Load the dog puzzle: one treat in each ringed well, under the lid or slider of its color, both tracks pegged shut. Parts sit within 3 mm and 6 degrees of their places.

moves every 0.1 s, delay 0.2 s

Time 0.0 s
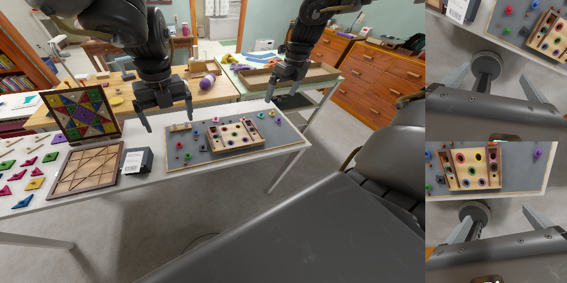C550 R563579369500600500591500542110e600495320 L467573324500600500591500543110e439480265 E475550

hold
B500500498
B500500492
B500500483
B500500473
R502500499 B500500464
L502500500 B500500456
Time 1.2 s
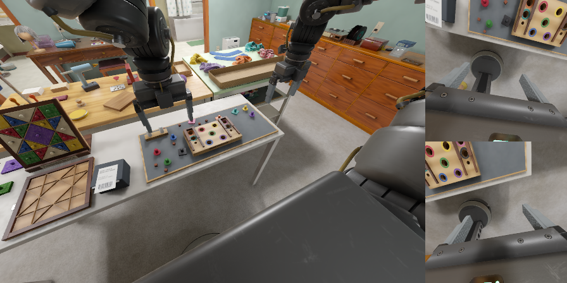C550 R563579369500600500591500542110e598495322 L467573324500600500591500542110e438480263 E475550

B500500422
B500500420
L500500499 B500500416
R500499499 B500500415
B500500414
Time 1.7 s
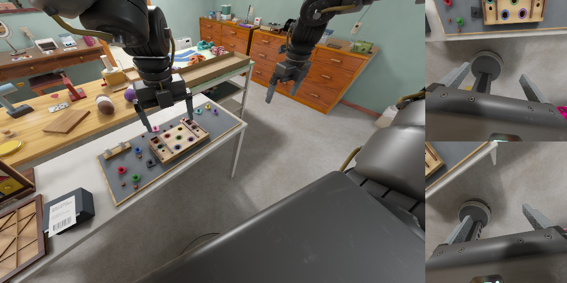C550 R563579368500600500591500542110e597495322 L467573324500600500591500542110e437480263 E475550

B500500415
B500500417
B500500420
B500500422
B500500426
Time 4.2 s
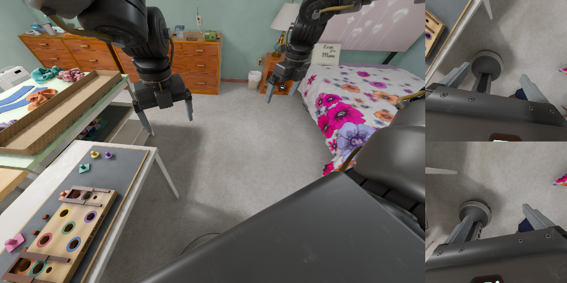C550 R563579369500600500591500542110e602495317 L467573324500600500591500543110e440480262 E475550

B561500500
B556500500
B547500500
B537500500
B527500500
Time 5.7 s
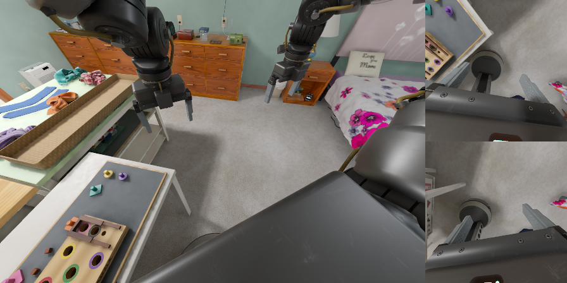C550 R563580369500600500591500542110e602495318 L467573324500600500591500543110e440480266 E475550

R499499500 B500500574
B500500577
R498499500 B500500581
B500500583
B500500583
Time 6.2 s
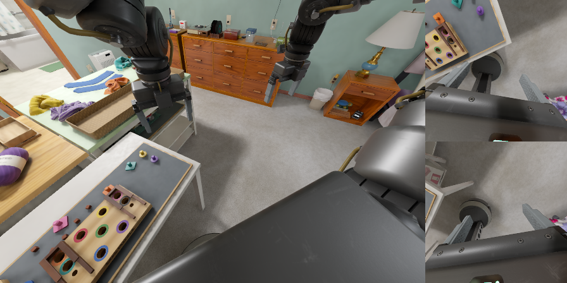C550 R562579369500600500591500542110e603495317 L467573324500600500591500543110e440480267 E475550

B500500584
B500500581
L500500499 B500500578
B500500574
B500500569
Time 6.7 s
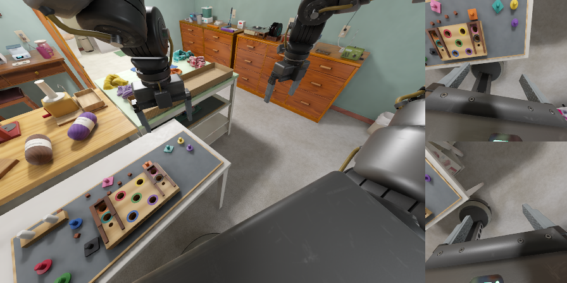C550 R562579369500600500591500542110e602495317 L467573324500600500591500542110e440480267 E475550

R501500499 B500500563
B500500556
B500500547
B500500540
R501500499 L501500500 B500500530
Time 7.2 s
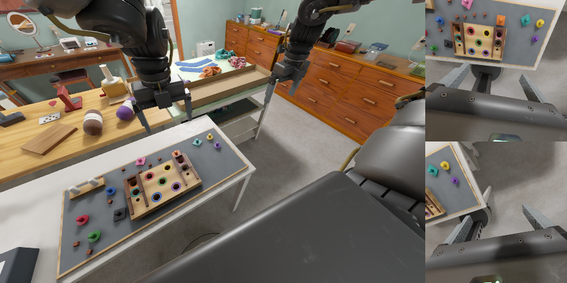C550 R562579369500600500591500542110e602495318 L467573324500600500591500542110e439480266 E475550

B500500520
R502500499 L502500500 B500500510
hold
R502500500
hold
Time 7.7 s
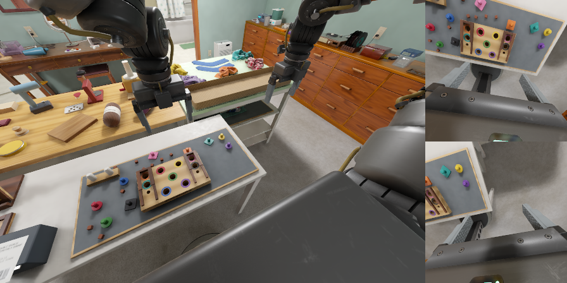C550 R563579369500600500591500542110e600495320 L467573324500600500591500542110e439480265 E475550

hold
hold
E503500
E521503
E550507
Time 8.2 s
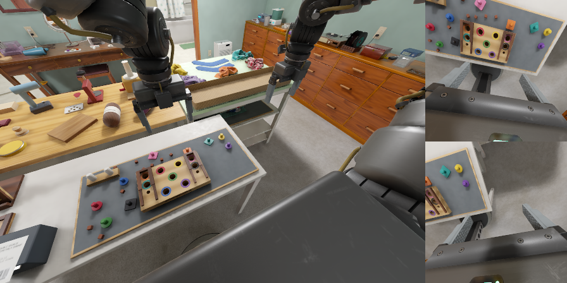C550 R563579369500600500591500542110e600495320 L467573324500600500591500542110e439480265 E475550

E578511
E591512
E581511
E554507
hold
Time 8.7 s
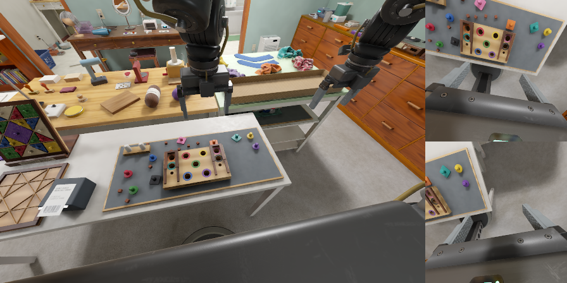C553 R603578343500600500599500513110e623494285 L498572330500600500599500513110e453479282 E493552

hold
hold
hold
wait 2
R506498496501496500460 L493503499500494500460
R514497491502492500460 L485506498500487500460
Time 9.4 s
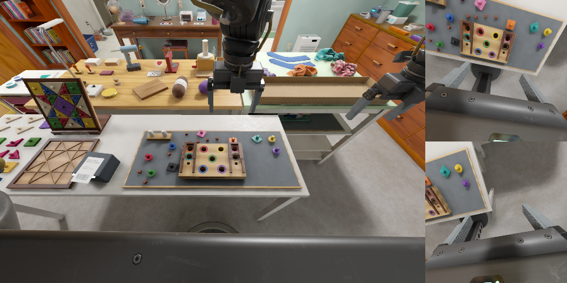C554 R618578327500600500600500499110e630494267 L512572329500600500600500499110e461479288 E501553

R524495484503488500460 L477509497500478500460
R532495478503487500460e514501468 L474510496500472500460
R539497470504486500460e516502458 L472511496500469500460
R542501465505486501460e519508451 L472511496500469500460
R540509460505486503460e520513447 L472512496500469500462
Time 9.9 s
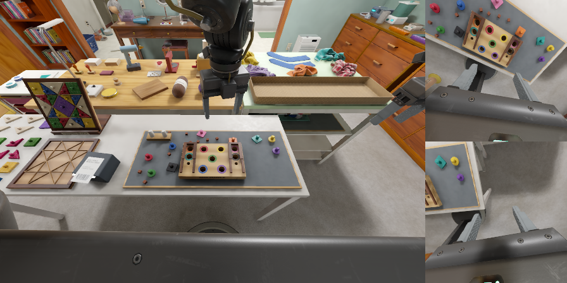C554 R628576321499600504599500515070e635495259 L504576328500600500596500529073e454479291 E501553

R536517457505486505473e521521447 L473512496500468500500
R526527458505487506500 L473512496500468500500
R517536461506488508500 L472513497500468501500
R504546468506488510500 L472513497500468501500
R491550477505489512500 L473512497500469500500
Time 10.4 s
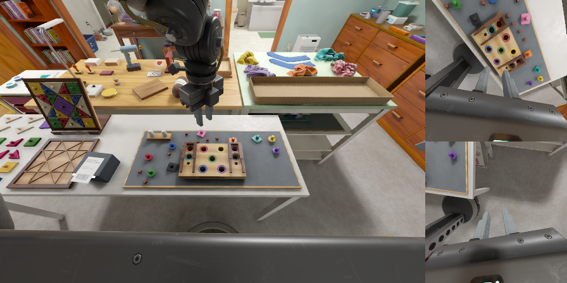C554 R645584302490599512593505537027e645503234 L490581326500600500567500574027e441480295 E501553

R478552487504489512500 L473513496500469500500e477504505
R468550497504489512500 L472513497500468500500e477506506
R460545505503488511500 L472514497500468500500e472512511
R456539511502487510500 L473514497500468500500e470515512
R452533516502487508500 L473514497500469500500
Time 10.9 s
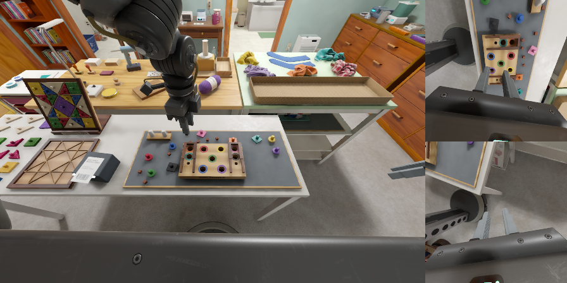C554 R637608294468593517581518555027e653523222 L477588324500600500520500598027e429483299 E501553

R450527520501487507500 L473514497500469500500
R448522521500487505500 L473514496500468500500
R448517523500486503500 L474514496500468500500e472518508
R449512524499487500500e493573552 L474514497500469501500e472519508
R449508525498487498500e487557560 L475515498500470500500e475516506
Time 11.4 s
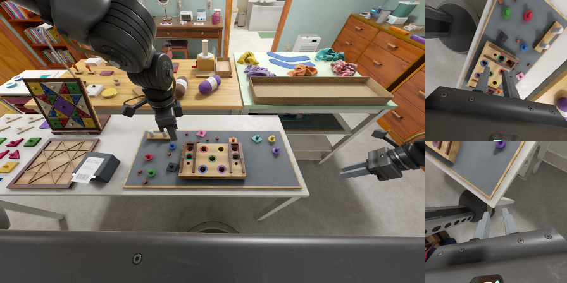C554 R613622303454588509564526572027e658545235 L464595323500600500468500595027e416489303 E501553

R454503523498488496500e484527561 L477513498500473500500
R461500520499490495500e485504554 L480512497500477500500e482511502
R466498518499491494500e485492549 L482510497500479500500e479518504
R464497521500490493500e481489553 L481512497500477500500e477520504
R457496526502489493500e474489558 L478514497500473500500
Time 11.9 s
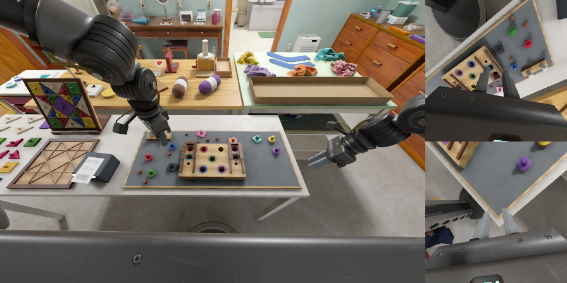C554 R591625313457590498551525582027e653566261 L453601321500600500429500571027e404496305 E501553

R451497531503487494500e468485561 L475517498500469500500e476519501
R450497531504487494500e463480560 L475517497500468500500e473525501
R450497531504487494500e459474556 L475517496500468500500
R449496530504487495500e456470554 L476518497500469500500
R449496530504486495500e450467549 L476519497500469500500e475525498
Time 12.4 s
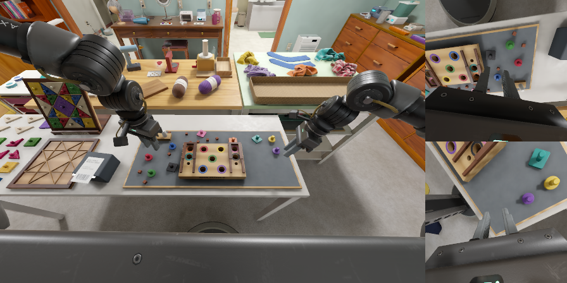C554 R570624326468595494535517592027e639560289 L442608320500600500405500530027e392506306 E501553

R449497531504486495500e445464545 L476519497500468500500e474527497
R450499531504486495500e441467541 L476520497500468500500e476526496
R450500531504486495500e441477535 L477520497500469500500
R450504530504486495500 L479521496500469500500
R451508530504486496500 L480521497500469500500e480528494
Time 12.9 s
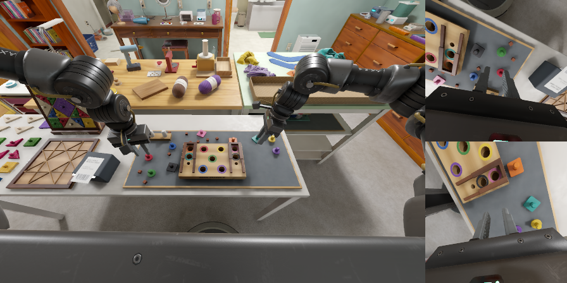C554 R546623341478597494514510599027e615544312 L431618319500600500403500477027e380518304 E501553

R451513529504486495500 L480522497500468500500e479529493
R451516529504486495500 L481523498500468500500
R452520527504486494500 L482524498500469500500
R454524526504486494500 L484525498500468500500
R460528522504486494500 L487526498500468500500
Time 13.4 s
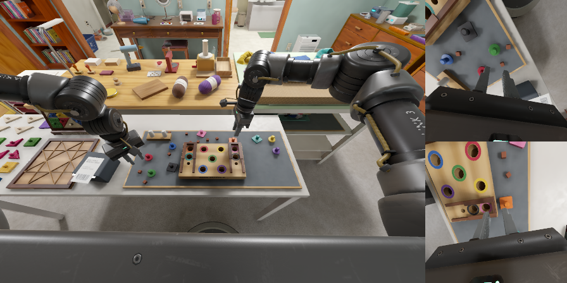C554 R522628355488599495491504600027e582542325 L421628317500600500427500431027e371529301 E501553

R467530518504487494500 L488527499500469500500e491529496
R477528512504486495500 L491526499500473500500
R486523507503486496500 L494522499500477500500
R494516503502490497500 L498515499500485500500
R498509501501495499500 L501508499500493500500
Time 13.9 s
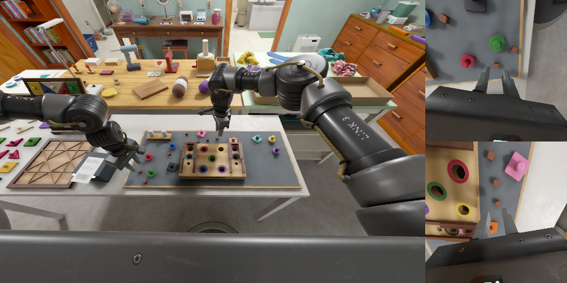C554 R505641364498600499468500595027e551549326 L415641317501600500470500405027e366541299 E501553

L501503500500498500500
hold
hold
hold
R500508500499496500500 L499507500501501501500
R501516500499492500500 L498514500501502501500
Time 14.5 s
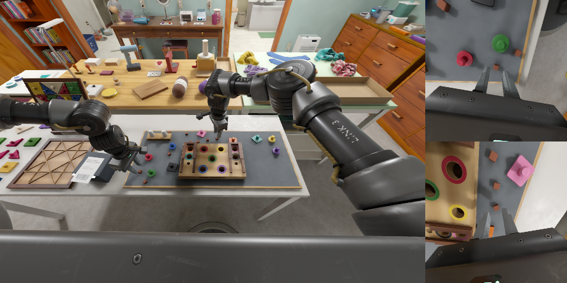C554 R504644365500600501461499592027e546551326 L415644317500600500480500402027e365545299 E501553

R500520500500489499500 L498518500
R500516501500490499500 L499515500500501500500
R500511500500493500500 L500511500
R500507500 L500506499
hold
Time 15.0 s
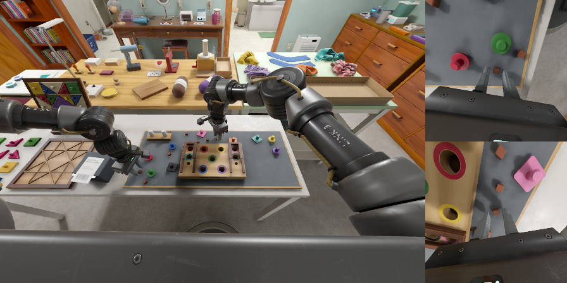C554 R504651365501600499449501586027e543555325 L414651317500600500478500402027e366549300 E501553

hold
L500500500
R500499500500500500483 L500500500500500500483
hold
hold
hold
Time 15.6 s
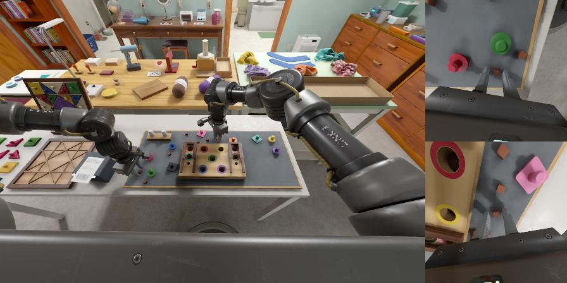C554 R504652365500600500448500585020e543557325 L414652316500600501478500402027e366550300 E501553

hold
R500500499
hold
hold
hold
hold
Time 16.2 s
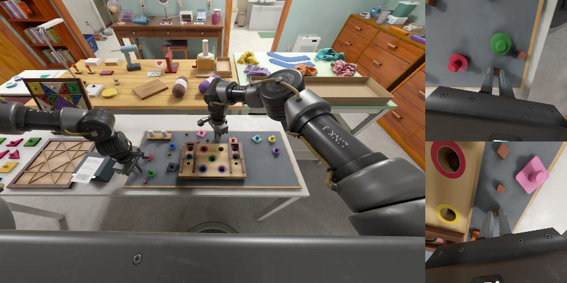C554 R504652365500600500448500585013e543557325 L414652316500600501478500402013e366550300 E501553

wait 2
R500494500 L500493500
R500487500500501500500 L502486500
R502479499500504500500 L510476503500498500500
R504476495500509500500 L519470505500496500500
R508475492500511500500e518480503 L532470509500496500500e524477520
R512478489500512500500e523481503 L541476512500496500500e535480527
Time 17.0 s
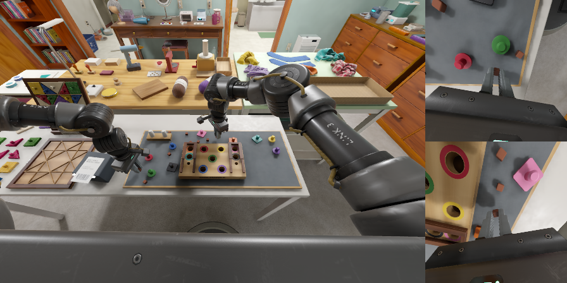C554 R504647365500600500451500587013e545554325 L417646317500600501479501402012e366547300 E501553

R515482487500512500500 L548484514500495500500e542486531
R517487484500512500500 L550490515499495500500e547492531
R518490483500512500500 L551495515499495500500
R519494481499512500500e528491500 L551498515500495500500
R518497480499512500500e526490499 L551500514500495500500
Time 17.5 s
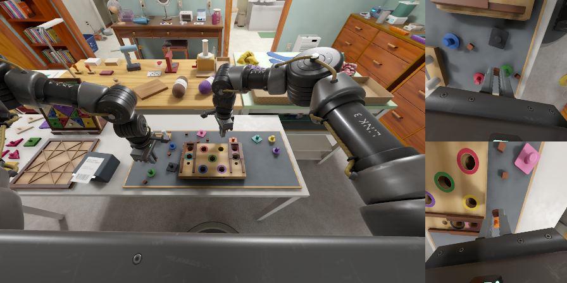C554 R510637359500600500470500595013e556546327 L437636323500600500487500401012e382539313 E501553

R519500480499511500500e525493499 L551501514500495500500
R519501480500511500500 L548501514500495499500
R519502481500511500500 L544503513501495499500
R518504482500511500500 L534504510501496500500
R515504485500509500500 L525503507500496500500
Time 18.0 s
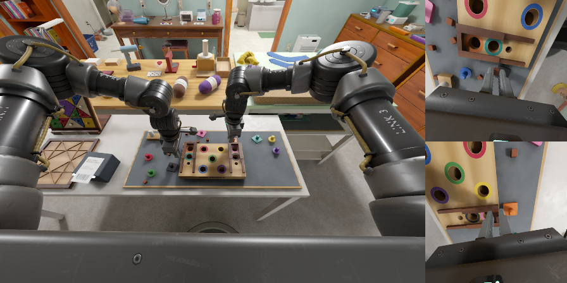C554 R520637349500600500489500599013e569543327 L461637331500600500496500400012e406539324 E501553

R510504490499506500500 L514502504
R504502495499503500500 L507502502
hold
hold
hold
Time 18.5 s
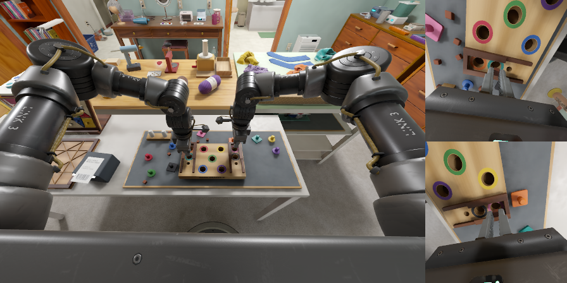C554 R525638344500600500500500600013e577544326 L470638333500600500500500400012e417542327 E501553

hold
R500508500 L500508500501500500500
R500516500501500500500 L499516500
R500519499 L499519500
R500515500 L499515501
R500510500 L500510500e502503501
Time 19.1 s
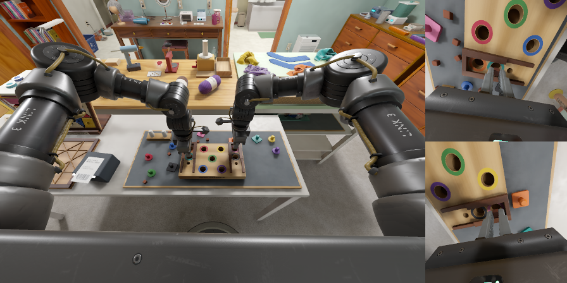C554 R525641345500600500500500600013e577547326 L470641333500600501500501400012e417544327 E501553

R500506500500500500506 L500505499500500500506e504501500
L501502500
hold
hold
hold
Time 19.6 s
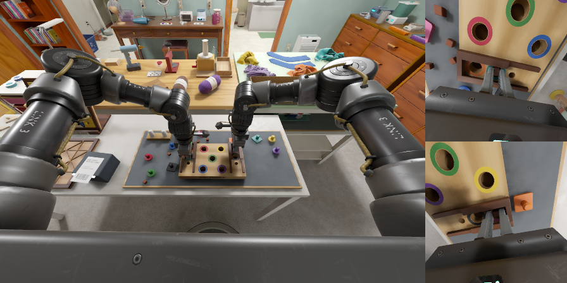C554 R525645344500600500500500600019e577550326 L470645333500600501500501400015e418546327 E501553

hold
R500489499 L500488499
R499479500 L498478498500499500500
R492478504 L488478493500493500500
R484486508500501500509e483489502 L477486486500486500509
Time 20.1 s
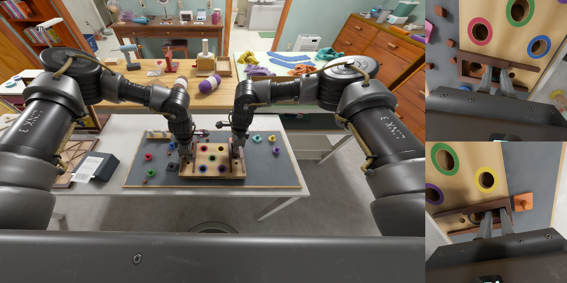C554 R525644344500600500500500600019e577549326 L470644333500600500500500400018e418545327 E501553

R477493512500502500500 L469494481500481500500
R475497514500502500500 L467497481500480500500
R476499513500502500500 L467500479499480500500
R477498513500502500500 L469498480500480500500
R477498513500503500500 L469499479500480500500
